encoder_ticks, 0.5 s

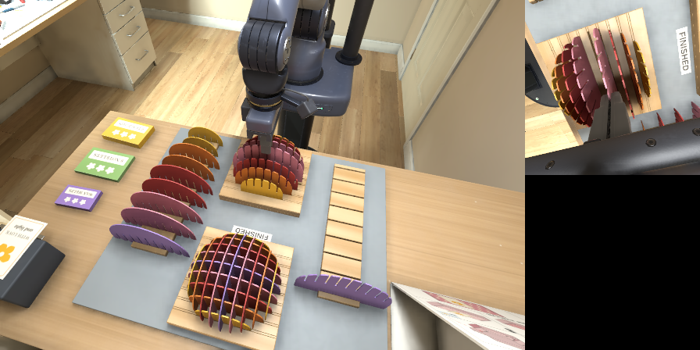R joints 2 29 96 3 55 -94, 468 -3 989, 0 5 -100, 100 1 0, 1. Torso joints 542. Base. Camera 879 85 1441, -59 -14 -80, -25 97 2
2071,2376,3143,2087,2672,975,1,542,0,0,2048

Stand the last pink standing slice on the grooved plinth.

2067,2392,3146,2076,2655,984,0,542,0,0,2048
